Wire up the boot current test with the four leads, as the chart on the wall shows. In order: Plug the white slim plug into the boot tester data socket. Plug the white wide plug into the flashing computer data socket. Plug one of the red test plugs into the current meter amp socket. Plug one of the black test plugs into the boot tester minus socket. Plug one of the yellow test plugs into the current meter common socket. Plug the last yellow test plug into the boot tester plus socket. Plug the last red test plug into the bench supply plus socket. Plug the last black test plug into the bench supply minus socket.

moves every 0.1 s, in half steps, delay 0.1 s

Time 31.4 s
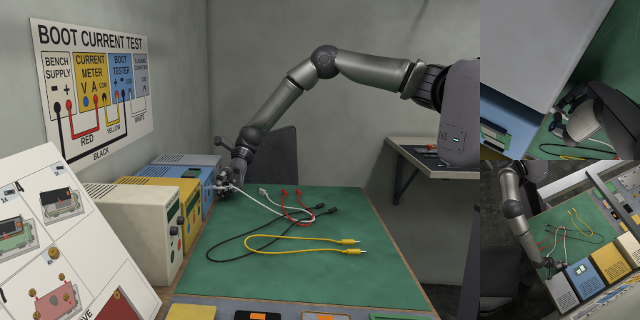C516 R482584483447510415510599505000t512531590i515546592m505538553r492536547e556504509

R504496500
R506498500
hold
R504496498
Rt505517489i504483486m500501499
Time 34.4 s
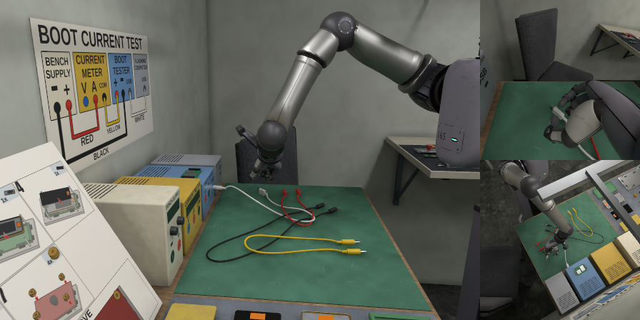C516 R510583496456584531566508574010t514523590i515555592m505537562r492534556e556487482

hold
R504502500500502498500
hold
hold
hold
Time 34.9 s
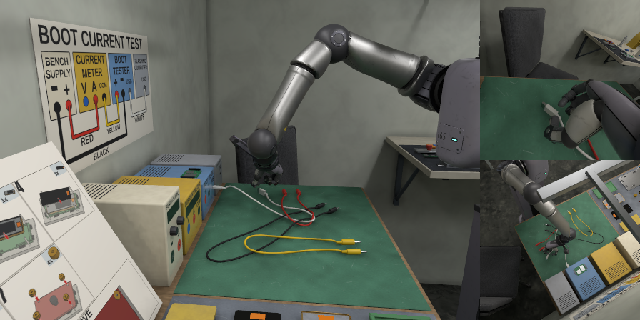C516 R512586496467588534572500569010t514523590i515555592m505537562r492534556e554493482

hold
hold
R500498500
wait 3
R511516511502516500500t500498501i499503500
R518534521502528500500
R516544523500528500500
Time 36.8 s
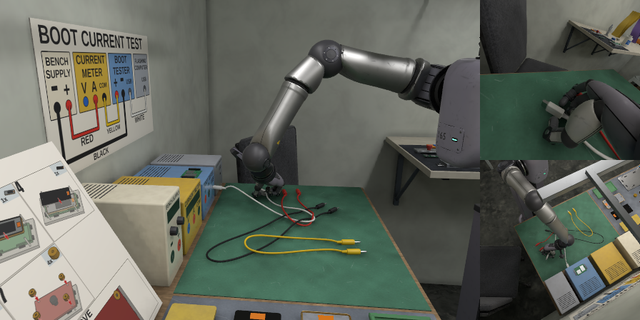C516 R515596501473588540583500556013t514521590i514558592m505537562r492534556e551501484

hold
Rt500504500i500495500
Ri501495500
Ri501495500
Rt500502500i501495500
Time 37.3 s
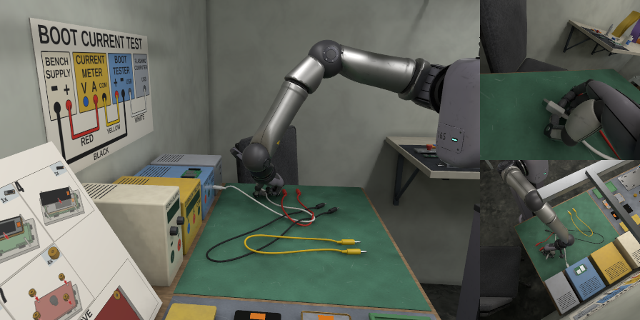C516 R515596500473588540583500556005t515525591i515550592m505537562r492534556e551501484

Rt500503500i501495500
Rt499504500i500495500
Ri500495500
R502500500t500502499i500498498
R502488500t501510495i502491494m500500498r500500498
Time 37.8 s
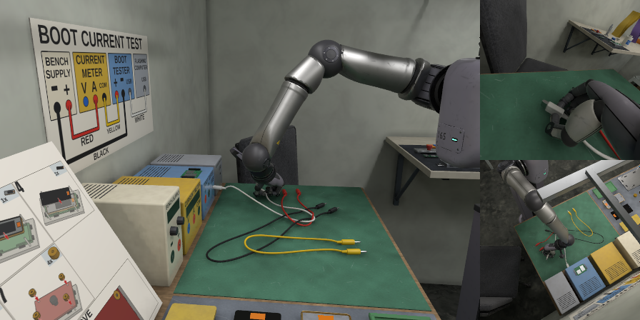C516 R515596500473588540583500556001t515527591i516545593m505537562r492534556e551501484

R500472502500498500500t502517490i504485488m500500497
R498460502501486512500r500500497
R498456504504472528500t501511494i502490493m500500497
R498462506499462544500t501508496i502492495r500500498
R499466508488458553500m500500497r500500498e541414485
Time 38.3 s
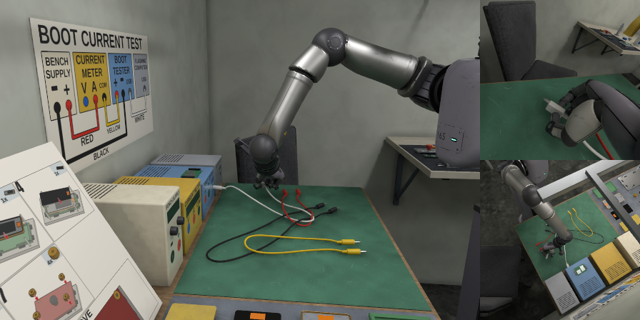C516 R513589501460584537576507565000t515528590i516545592m505537559r492534552e553494484

R497472510472464554500i502491494r500500498
R497476510460474553500t501511494i503489493m500500497r500500498
R497480510449484548500t501513493i503488492r500500498
R497482508441492543500t501515492i503486490m500500498r500500498e539460585
R495484508435496537500m500500498r500501498
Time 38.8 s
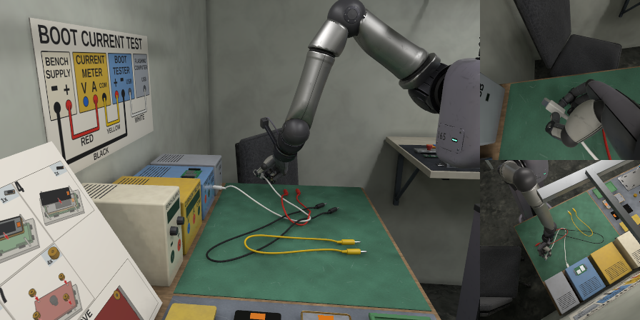C516 R511583503424564505548551571000t515528590i516545591m506537555r492534549e562478485

R491486511432496533500t501515491m500501498
R485486515430494529500t501517490i503485488
R481486517430492527500t502518488i504483486r500501499
R479488520430490525500i504483487
R477492520432488525500t502520488i504481486
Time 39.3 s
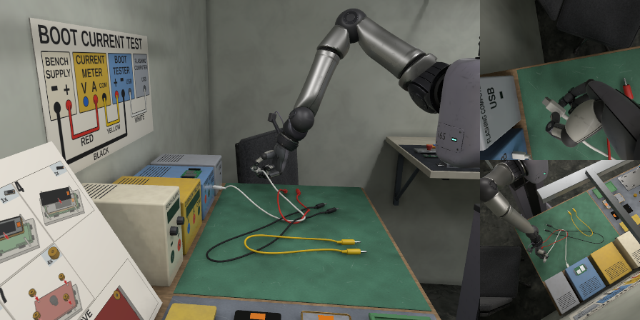C516 R508580505412539474530590533000t515529590i516545591m506538553r492535547e575479521

R474498522436478527500
R468504523442470530500
R464510529460456529500
R462514531480444526500
R462518529503436516500
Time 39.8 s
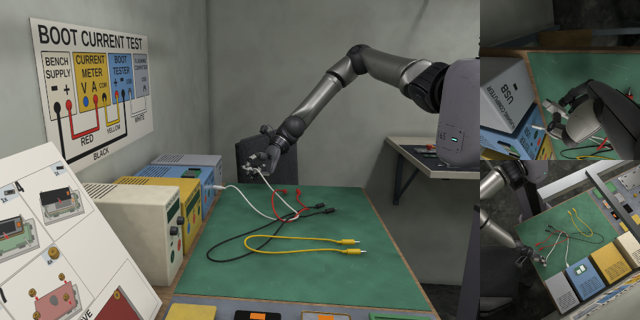C516 R500579509420502440507600494000t513530590i516544592m506538553r492536547e589504544

R463520521518434505500
R467520513518452499500t505518489i504483486
R468522504512474497500t504514492i503486490r499501499
R478516502t504512494i503488492
R488508501
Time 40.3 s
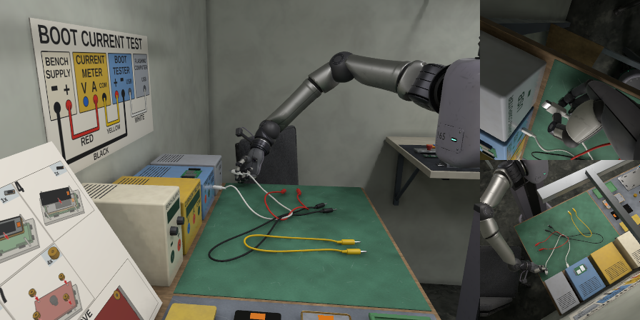C516 R494585512443508418506600506000t513529590i516544592m506538553r491536546e575508536

Rt504509496i502491495
hold
hold
Ri502491494
hold
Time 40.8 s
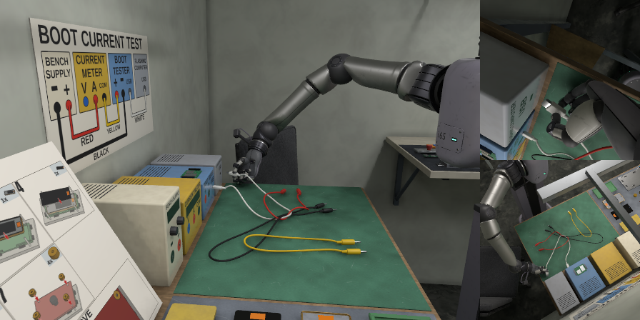C516 R493585512442508419506600506000t514529590i516544592m506538553r491537546e574509536

hold
hold
hold
R502498498
R504498496 B501498500
R507498491 B502496500
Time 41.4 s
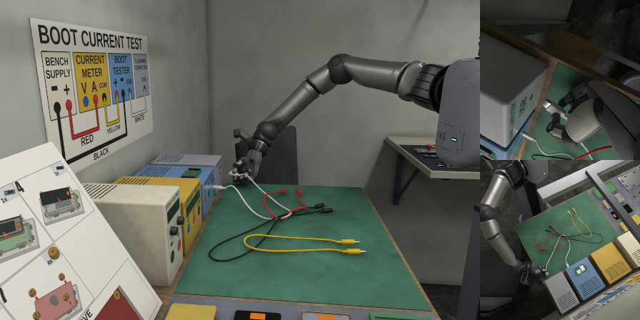C516 R493585512442508419506600506000t514529590i516544592m506538553r491537546e574508536

R509500489 B503495500
R509500487 B504495500
R511498483 B505494500
R513498481 B505493500
R515498481 B506492500
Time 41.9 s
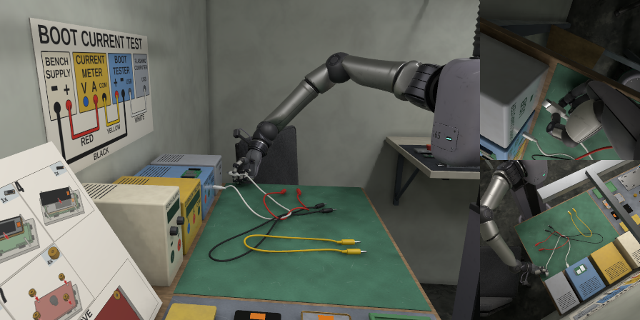C516 R493585512442508419505600506000t514529590i516544592m506538553r491537546e573507540

R517498481 B506492500
R516498479 B506491500
R516498479 B506491500
R517498481 B506492500
R515500481 B505493500
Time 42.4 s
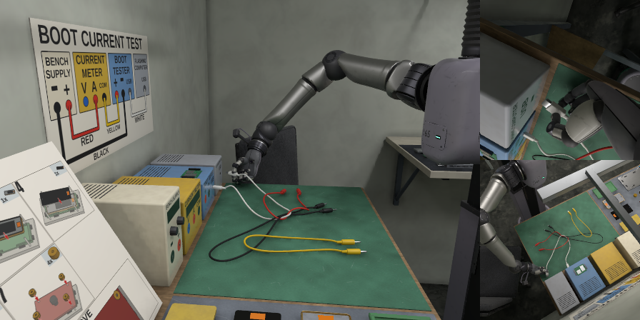C516 R492585512442508419505600506000t514529590i516544592m506538553r491537546e572506544

R515498481500498500500 B505493500
R513496483 B504493500
R511498487 B504494500
R509498487 B503496500
R507498489 B502497500
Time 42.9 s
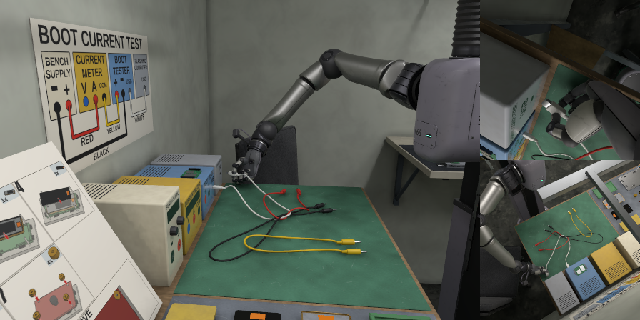C516 R493585512443508418505600506000t514529590i516544592m506538553r491537546e570505549

hold
hold
hold
hold
hold
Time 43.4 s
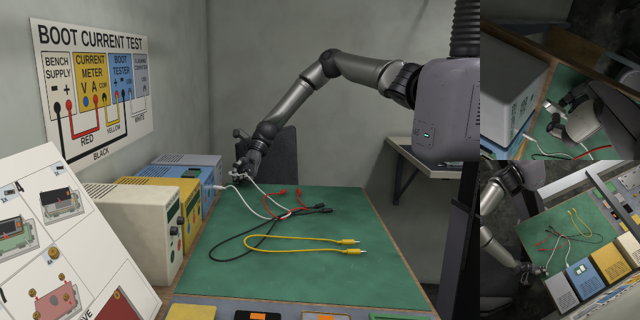C516 R493585512443508418505600506000t514529590i516544592m506538553r491537546e570505550

hold
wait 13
R496498498500486496500
R492498499497474490500
R488498499497464486500
R488498497497464486500
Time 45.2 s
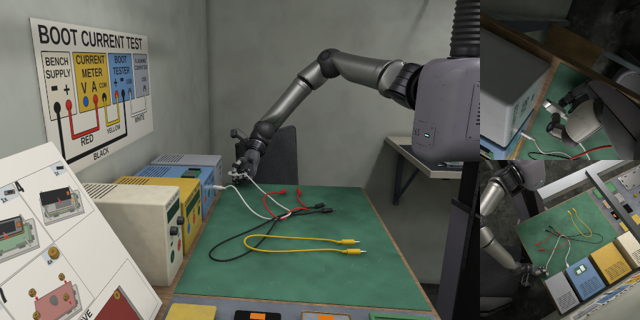C516 R492585512451509413508599505000t514529590i516544592m506538553r491537546e565505546

R486496497499474490500
R484498499t504511495r501500501
R486498499500496500500t504510495
R488498499
R492498501
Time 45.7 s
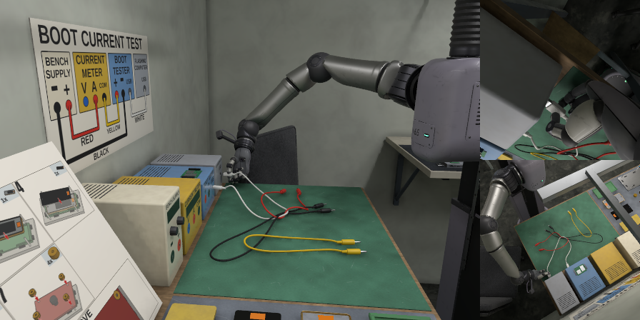C516 R489585512465510407513599506000t515528590i516544592m506538553r492537547e559508541

R492498501
R492498501t503512494i502490493
R492498501t504514493i503488491
Rt504516492i503486490
Rt504518490i504485488
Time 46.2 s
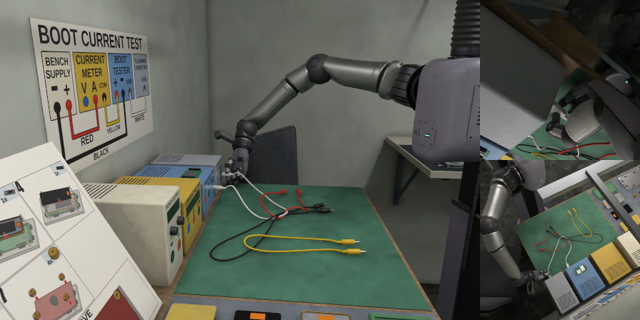C516 R488585511465510407513599506000t515529590i516544592m506538553r492537547e558509540

Rt504519489i504483486
Rt505520488i505482485
hold
hold
R494500500
hold
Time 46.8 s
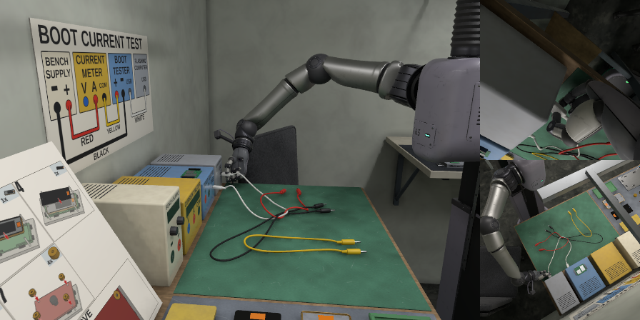C516 R488585511465510407513599506000t514530590i516544592m506538553r492537547e558509540

hold
R492498501
hold
R492498501
R492498501
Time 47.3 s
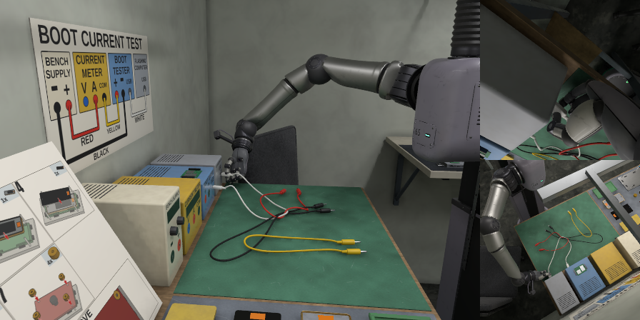C516 R488585511465510407513599506000t514530590i516544592m506538553r492537547e558509540

hold
hold
hold
hold
hold
R494498504i505481484
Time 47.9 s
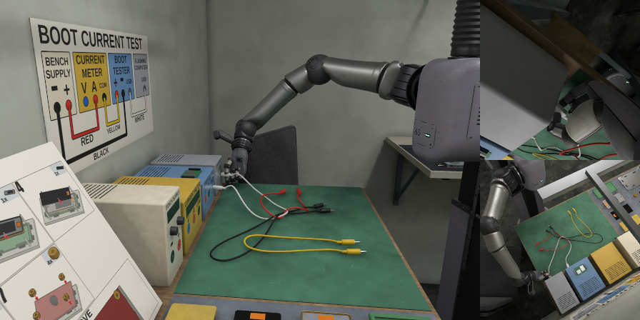C516 R487585511465510407513599506000t514530590i516544592m506538553r492537547e558509539

R494498506t506520487i505481483
R491498509t506521487
R487496509
R483496509
R479494508
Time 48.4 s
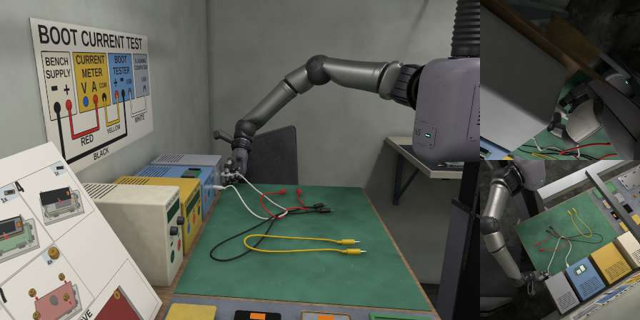C516 R487585512466510407513599506000t513530590i516544592m506538553r492537547e558510539

R477494508
R476494506
R478496506t505520486i505480483
R476496504
hold
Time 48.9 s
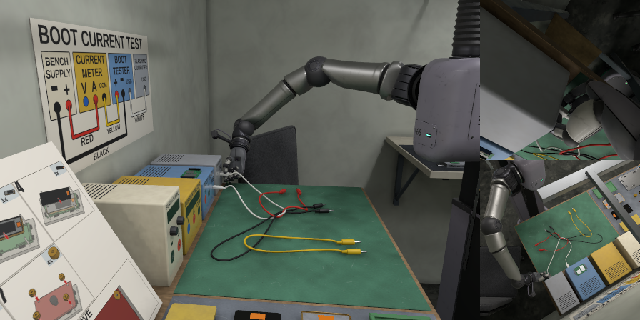C516 R486585513466510407513599506000t512531590i516544592m506538553r492537547e557511538

R482496503
R494496500
R504498500
R504498500
R502498500
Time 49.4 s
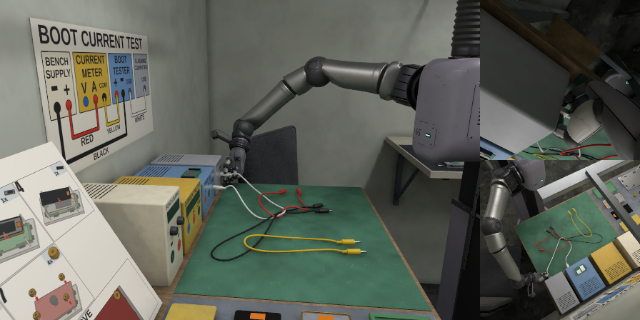C516 R486585513465510407513599506000t510531589i516544592m506538553r492537547e557511539

hold
hold
R500498500506500500500t505515491i504484488
R500498500514500499500t501506498i501494497
R500496502520500498500t500499500i500501500
R500496504524500498500t500498500i500502500
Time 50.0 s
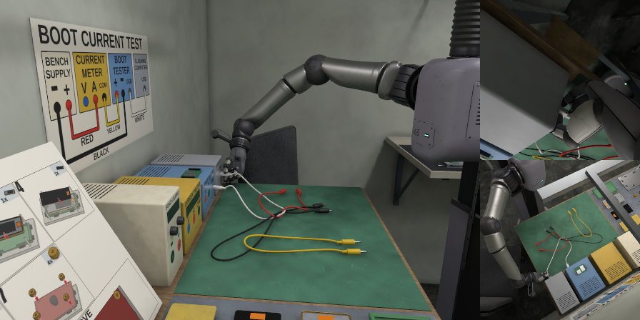C516 R486585513465515407513598511000t510530590i516545593m506538553r492537547e557507538

R503494510528500496500t501497499i500502499
R507492517532500496500t501496499i500503499
R514486525534500495500t502492501i499510499m500499504r500498503
R520478529532504498500t503496501i499510498m500498506r500497505
R528468530513524507500t502499501i499507499m500499507r500498506
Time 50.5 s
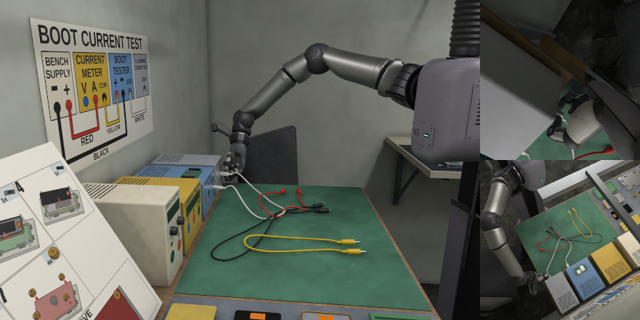C516 R487584517466536413516593533009t512523590i515553592m506537555r492535549e557497534

R534464529489546519500t502502500i500501500m500500505r500499505
R538464531476566522500m500500504
R539468533477574518500r500500502
R537474535483578511500i500499500
R535478537490580505500
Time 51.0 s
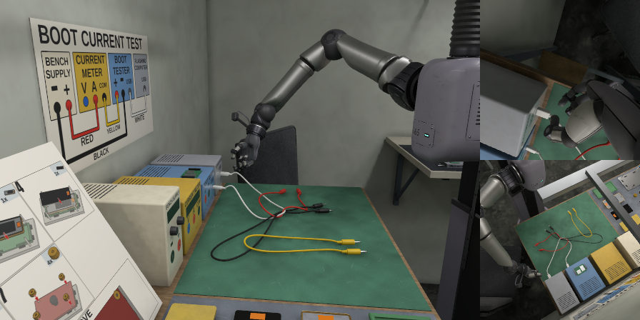C516 R493577525434526429516597521009t514524590i515556591m506536562r492534555e572490545

R535482539494582500500
R535484543500582498500
R536488545506582496500
R534490550510582493500e507472487
R534492552509582489500e486466473
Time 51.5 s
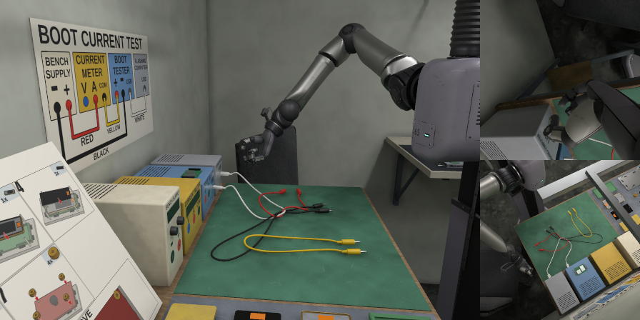C516 R500573536404523481522597505009t514524590i515555591m506536562r492534555e585486550

R532492550507578485500e471462460
R529496542502564480500e460454443
R522498530496548476500e448446420
R518498525492538475500e438444398
R514496521492530473500e443456404
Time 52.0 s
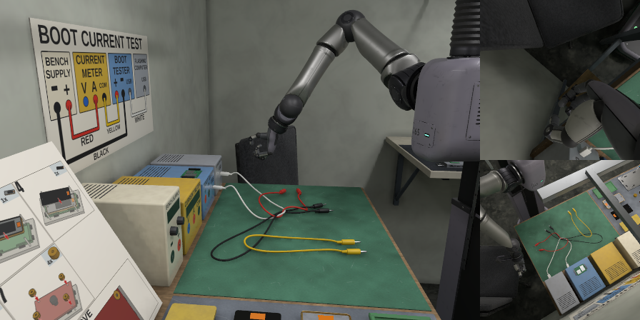C516 R507573549414537536536593491009t514524590i515555591m506536562r492534555e577474536

R509494517500524468500e462480443
R509496515505518463500e481504489
R513500515509514457500e487520513
R517502517520508446500
R517502517531504437500
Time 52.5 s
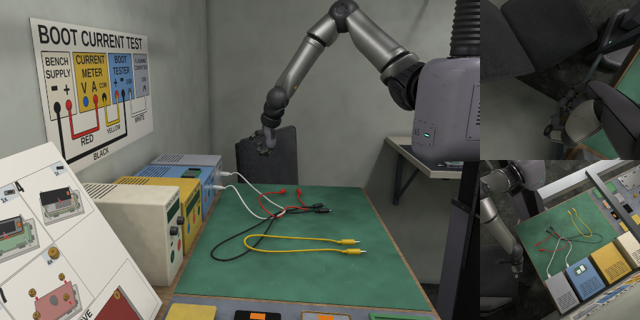C516 R510573554434556550558580486009t514524590i515555591m506536562r492534555e570474530

R517500517535502429500
R517500519535508427500
R522502522529518428500
R526506524521530430500
R528506526500544442500
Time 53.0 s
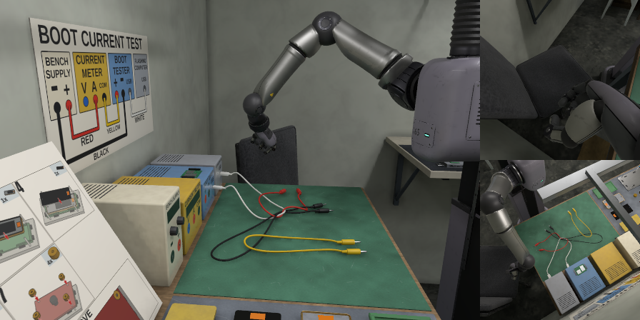C516 R515574559468568566589545497009t514524590i515555591m506536562r492534555e558482523

R530508526479556457500
R532510528460562473500
R536512525455558483500
R542516519459548491500
R541520513469534494500
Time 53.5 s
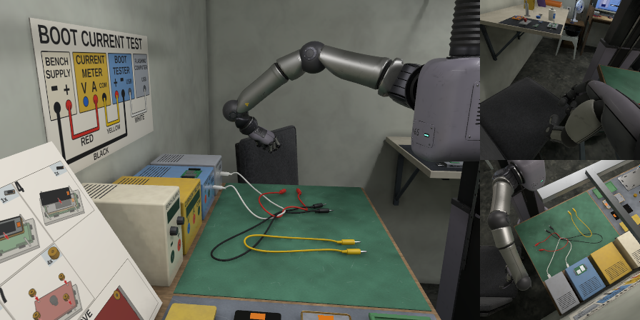C516 R524578565521583552588507453009t514524590i515555591m506536562r492534555e553504531

R529514506482520497500
hold
hold
hold
hold
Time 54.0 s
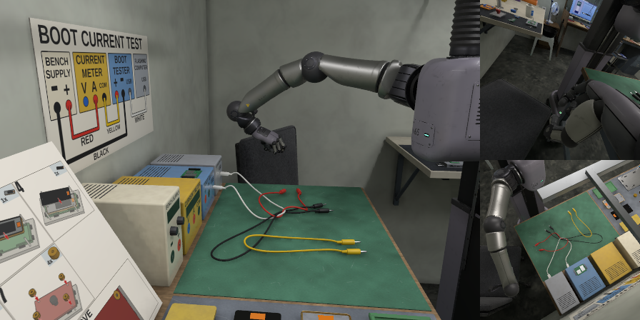C516 R529580566528588539582500442009t514524590i515555591m506536562r492534555e554507534

hold
B500504500
B502513500
B504526501
B505538501
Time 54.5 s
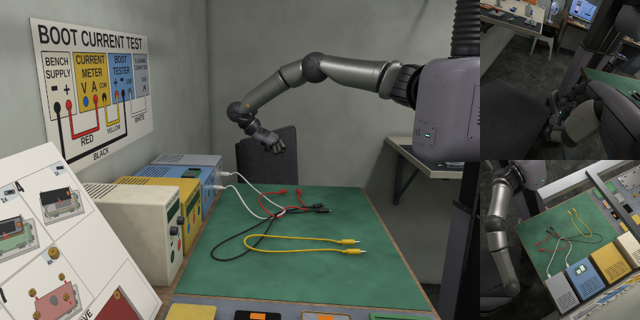C516 R528581561528588539582500442009t514524590i515555591m506536562r492534555e554507529

B506549501
B508556501
B509561501
B508563501
B508563501
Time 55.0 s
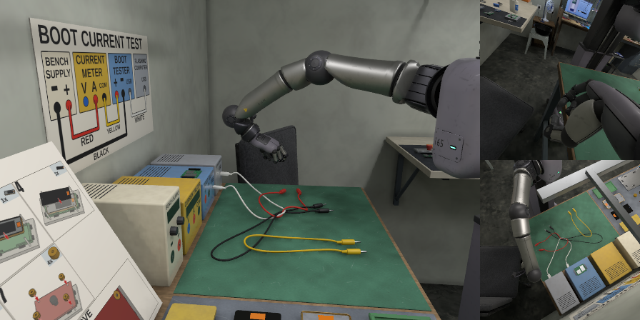C516 R526580533527588539582500443009t514524590i515555591m506536562r492534555e552507505

B508559501
B507552501
B506542501
B504531501
B503519501
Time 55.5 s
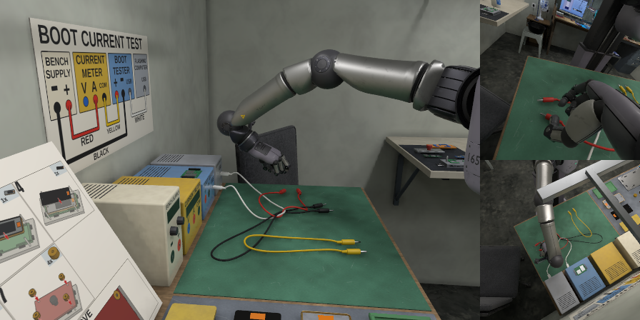C516 R524580504527588540582500443009t514524590i515555591m506536562r492534555e550507475

hold
hold
hold
hold
hold
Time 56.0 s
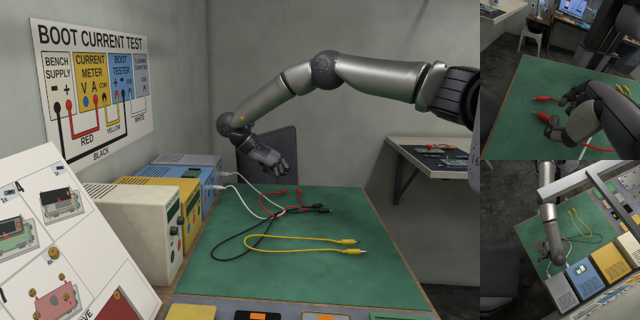C516 R524581502527588539582500443009t514524590i515555591m506536562r492534555e550507470

hold
hold
hold
E496500
E476498
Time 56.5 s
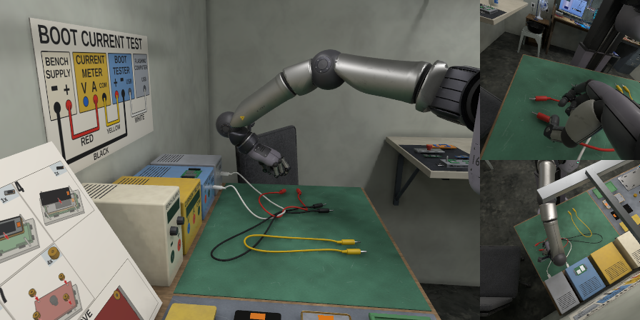C516 R524580501527588540582500443009t514524590i515555591m506536562r492534555e550507470

E448494
E424491
E420491
E440493
hold
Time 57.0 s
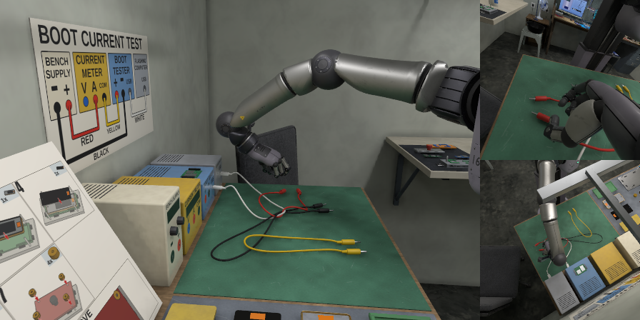C516 R524580501527588540582500443009t514524590i515555591m506536562r492534555e550507470

hold
hold
hold
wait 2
R510510497500494500500t500497500i500502500
R517522498500486500500
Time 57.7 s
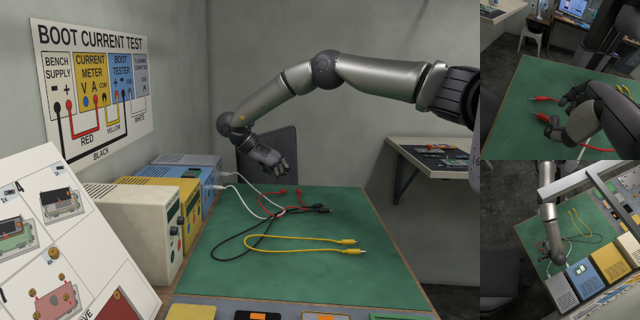C516 R524580501527588540582500443009t514524590i515555591m506536562r492534555e550507470

R524536500500482500500
R522544500500482500500
R518552500500486500500
R513554500
R508546498500496500500
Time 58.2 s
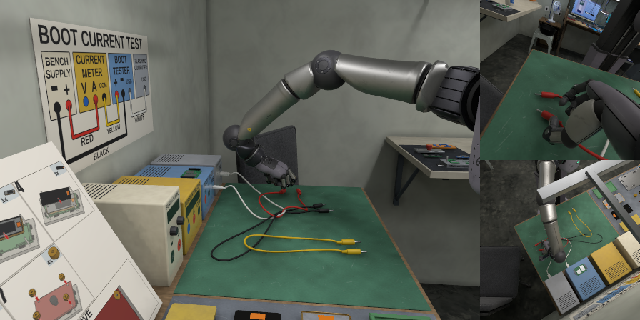C516 R528590501523588542589500454013t514521590i515557591m506536562r492534555e550507471

R504532498
R501516497
R501506497
hold
Rt500499501
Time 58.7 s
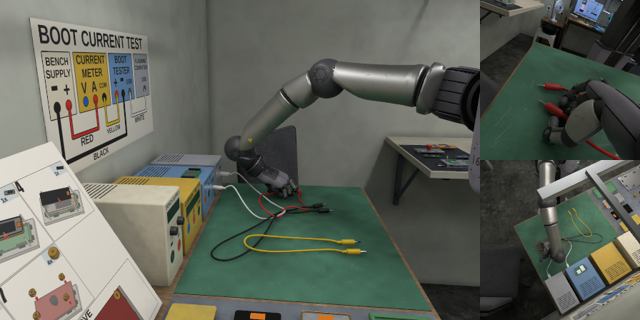C516 R529596501522588543589500455013t514521590i515557591m506536562r492534555e549512470

Ri499501501
Rt500504501i500497501
R502498499i500495500
R502498499t500505500
Ri501495500
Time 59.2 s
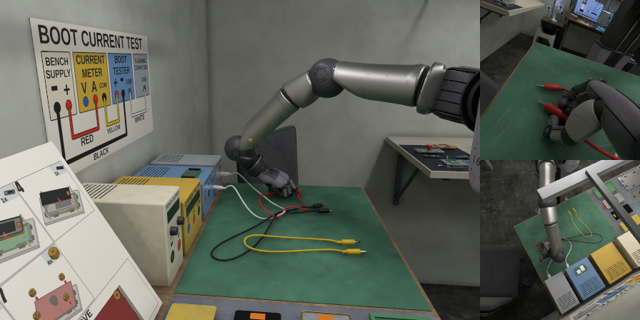C516 R529596501522588543589500455008t515524591i515553592m506536562r492534555e549512470

Ri501495500
Rt500502500i501495500
Rt499502500i500495500
Rt500501500i500499500
Rt500506497i501493496m500500499r500500499
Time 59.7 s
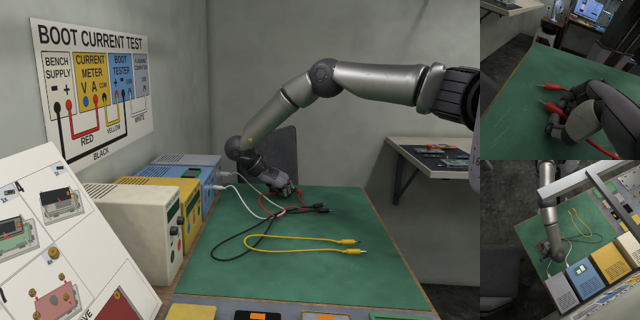C516 R529596501522588543589500455003t515527591i515548592m506536562r492534555e549512470

Rt501514492i503487491m500500498r500500498
Rt502516490i504484489m500500497
R502496499t501511494i502489493m500500497r500500498
R502494499t501508497i502491496m500500497r500500498
R501480497m500500497r500500498
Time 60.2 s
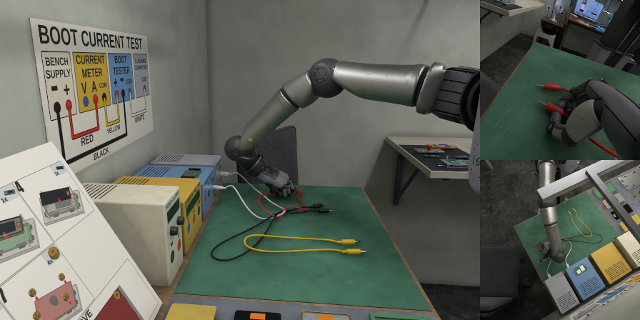C516 R529596501522588543589500455000t515528589i516547591m506536559r492534553e549512470

R498462492501496502500t501509496r500500498
R491438477499482503500i498491495m500500497r500500498
R485422459495464504500
R477420438492446506500t503510495m500500498r500500498
R470428423490434507500e516408468
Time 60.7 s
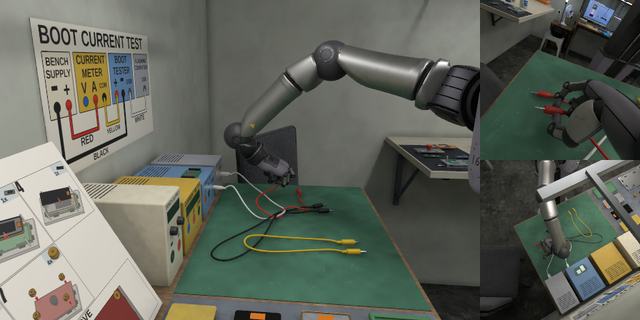C516 R526585497514589544595501468000t513528590i521545591m506536555r492534550e551502470

R467444416491428509500t503512494i496491494m500501499r500501498e512420461
R464458415491428509500t504514493i497489493
R462470416491428509500t504516491i498487491m500501499
R459478415494428510500t505517490i501484489r500501499
R459484415494426510500t505519488i504482486
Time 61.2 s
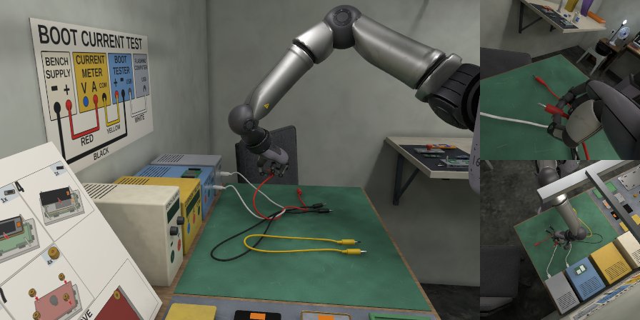C516 R516574477482592535596508528001t513528590i516546591m506537553r492535548e555483461

R459490413494426510500t504520487i504481485
R456494412494426512500
R452500410496426511500
R447506408497426512500t503518489i504482487r499501500
R443512403496426511500t503516491i503484489
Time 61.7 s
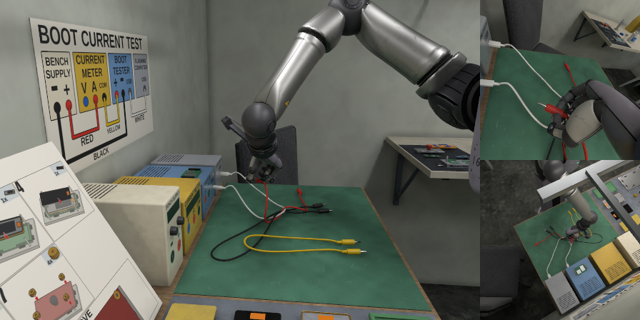C516 R505573456459590515564516575000t513529590i516546591m506537553r492536547e554478453

R434524399499426512500t502513493i503486491m500501499r500501499
R429534399499430512500t502515491i503485489
R429542412501442511500t503517490i504483488
R438546435502458508500t504519488i504482486
R452542461500476504500t504520488i504481485r500500501
